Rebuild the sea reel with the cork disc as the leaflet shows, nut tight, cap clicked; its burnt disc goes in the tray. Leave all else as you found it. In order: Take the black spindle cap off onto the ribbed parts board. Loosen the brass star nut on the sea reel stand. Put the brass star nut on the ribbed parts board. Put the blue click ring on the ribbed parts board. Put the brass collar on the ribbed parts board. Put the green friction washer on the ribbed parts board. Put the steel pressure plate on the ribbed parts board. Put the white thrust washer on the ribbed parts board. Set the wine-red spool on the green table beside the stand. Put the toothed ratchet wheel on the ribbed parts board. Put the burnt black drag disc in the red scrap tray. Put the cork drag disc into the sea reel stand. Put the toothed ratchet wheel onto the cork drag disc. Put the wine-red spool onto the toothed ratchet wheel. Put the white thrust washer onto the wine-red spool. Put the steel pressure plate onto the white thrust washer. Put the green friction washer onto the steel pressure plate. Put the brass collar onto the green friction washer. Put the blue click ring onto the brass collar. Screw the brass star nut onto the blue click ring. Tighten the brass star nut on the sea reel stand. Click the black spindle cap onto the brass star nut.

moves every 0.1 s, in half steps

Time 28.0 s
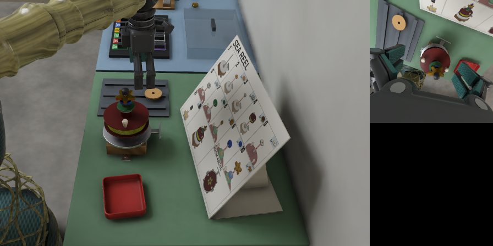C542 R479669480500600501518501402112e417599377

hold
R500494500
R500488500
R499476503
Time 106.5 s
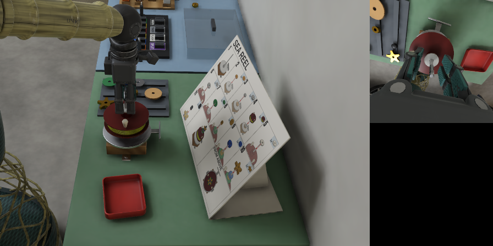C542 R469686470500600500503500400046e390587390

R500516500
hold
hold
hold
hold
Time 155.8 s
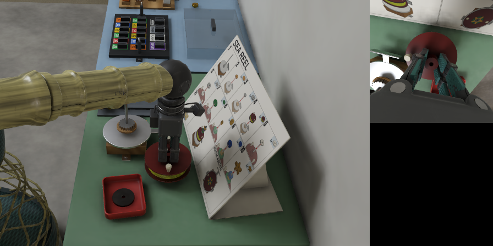C542 R498700442500600500503500400026e409614369

R499402503e475470507
R495394504e474466511
R490392511e473464514
R482396519e474464516
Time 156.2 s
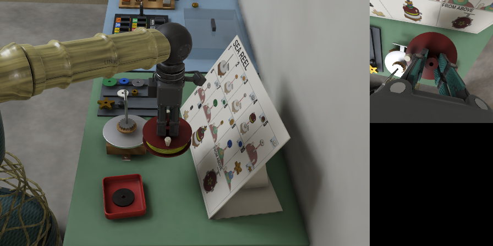C542 R497677444500600500503500400026e403606371

R469402529e471462519
R459410540e468460521
R445426553e468462521
R435440561e468464521
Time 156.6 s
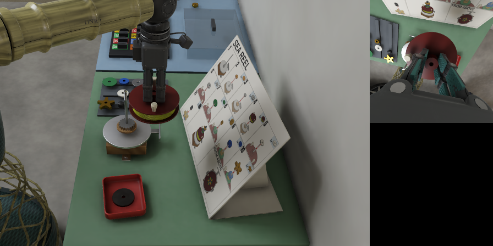C542 R486659454500600500503500400026e396598375

R429460566e470466522
R425476568500500500500e472468521
R433496562e478476519
R446512552e487484515
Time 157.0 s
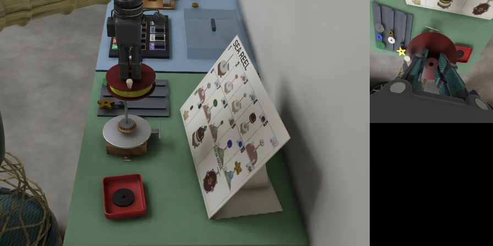C542 R471656468501600500503500400026e390591380

R469524529
R487526510
R498516501
hold
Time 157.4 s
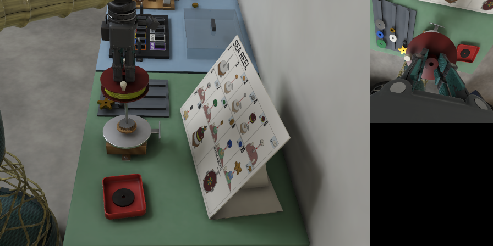C542 R469660470500600500503500400026e389590381

hold
hold
R500500500
R500504500
R498508501
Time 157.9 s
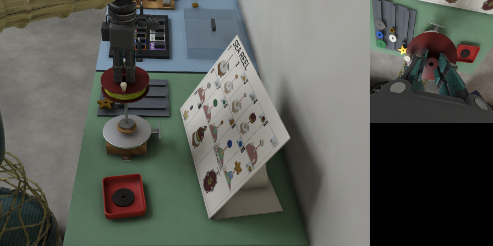C542 R469661470500600500503500400026e389590381

R497508499
R499508498
R500508500
R501510502
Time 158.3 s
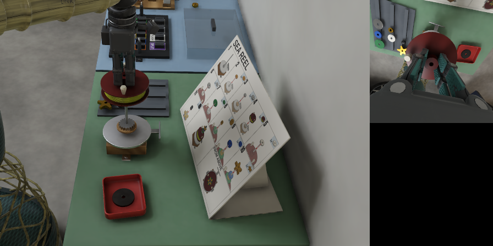C542 R468663470500600500503500400026e390591380

hold
R498500501
hold
hold
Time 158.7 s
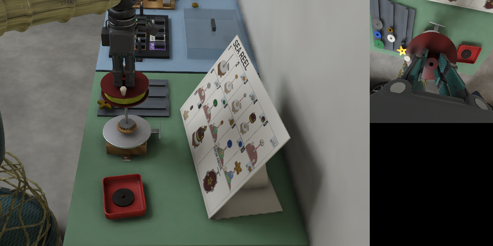C542 R468664470500600500503500400026e390591380

R500510500
R500526500e511510495
R500546500e517514495
R500562500e518516496
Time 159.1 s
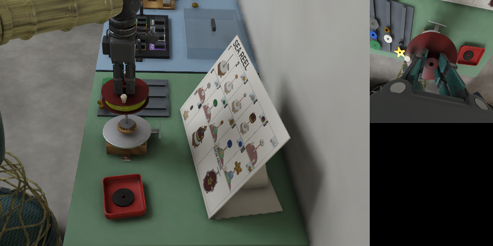C542 R468671470500600500503500400027e392593380

R498570501e519516498
R498572501e522516499
R500562500e520514500
R500552500e516512502
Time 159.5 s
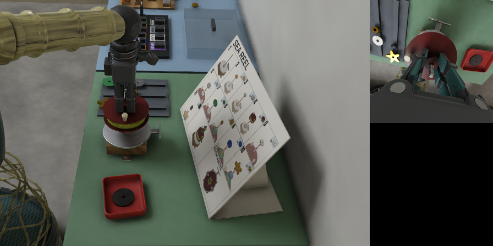C542 R468687470500600500503500400027e396596379

R498534501e512508501
R500518500
R500506500
hold
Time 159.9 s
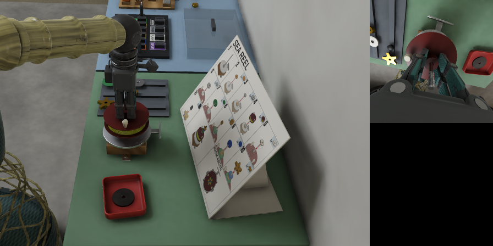C542 R468691470500600500503500400027e398597380

hold
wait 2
R498500501500500500516
hold
hold
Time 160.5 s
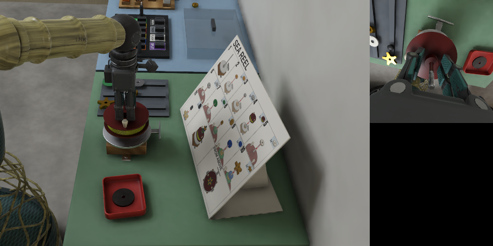C542 R468691470500600500503500400043e398597380

hold
R501492502
R501480502
R500456500
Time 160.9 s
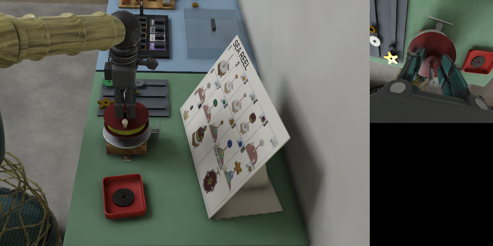C542 R468688470500600500503500400043e397597380

R500428500e479486498
R499412503e478484499
R499410507e476482506
R496426521e485480520
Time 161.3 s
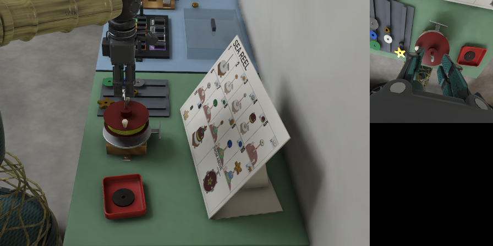C542 R468669471500600500503500400043e392593380

R493450544e497482534
R491474569e510484552
R486494592e519486568
R482506604500498500503e522488575
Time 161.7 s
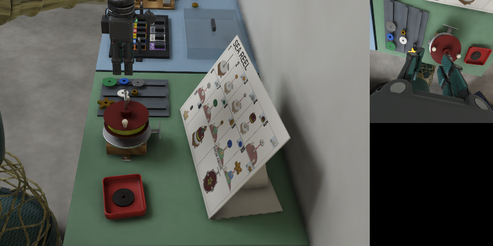C542 R466664488500600500503500400043e394589391

R480518605e526492578
R482532599e527498576
R485548594e530504574
R487564584e532510567
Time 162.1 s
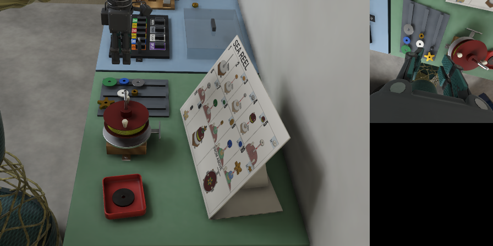C542 R462672509500600500504500400046e399588408

R487580571500498500500e535516559
R489594551e534522548
R493602534e534524538
R497604519e534526527
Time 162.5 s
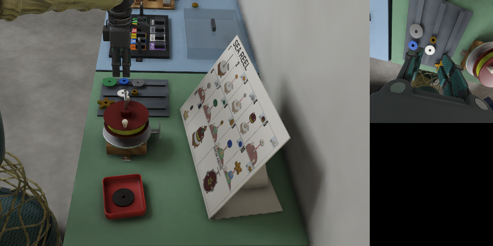C542 R460693519500600499505499400046e407593420

R500596509e530524519
R499580503
R498552501
R497528499
